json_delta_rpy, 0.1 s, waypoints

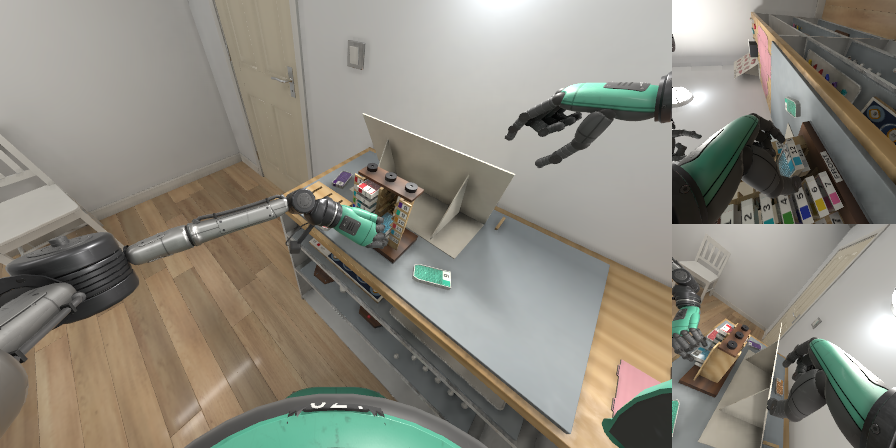R 474 -345 341, 28 22 -94, 72 60 35, 35, tips 15 12 124, 15 81 125, 7 44 74, -10 40 66, -21 39 60. L 476 -95 99, 57 -51 -64, 67 74 0, 38, tips 15 -10 125, 15 -83 126, 6 -43 74, -10 -39 65, -21 -39 59. Base. Head 0 45. Camera 100 0 544, 68 0 -74, 0 -100 0

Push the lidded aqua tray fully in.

{"right": {"position": {"x": -0.6, "y": -0.3, "z": -0.5}, "rotation": {"roll": 0.1, "pitch": 0.2, "yaw": 0.0}, "thumb": {"thumb_x": 0.8, "thumb_y": -0.2, "thumb_z": 0.0}, "index": {"index_x": 0.0, "index_y": 0.3, "index_z": 0.0}, "middle": {"middle_x": 0.0, "middle_y": 0.0, "middle_z": -0.7}, "ring": {"ring_x": -0.1, "ring_y": -0.9, "ring_z": -1.0}, "little": {"little_x": 0.0, "little_y": -0.3, "little_z": 0.0}}, "left": {"position": {"x": -17.6, "y": 12.5, "z": -6.2}, "rotation": {"roll": -0.8, "pitch": -0.2, "yaw": -0.2}, "thumb": {"thumb_x": 0.1, "thumb_y": 0.3, "thumb_z": 0.0}, "index": {"index_x": -0.1, "index_y": -0.2, "index_z": 0.0}, "middle": {"middle_x": 0.0, "middle_y": -0.2, "middle_z": -0.2}, "ring": {"ring_x": 0.0, "ring_y": -1.0, "ring_z": 1.0}, "little": {"little_x": 0.6, "little_y": 0.2, "little_z": -0.5}}, "head": {"pan": -0.2, "tilt": 0.0}}
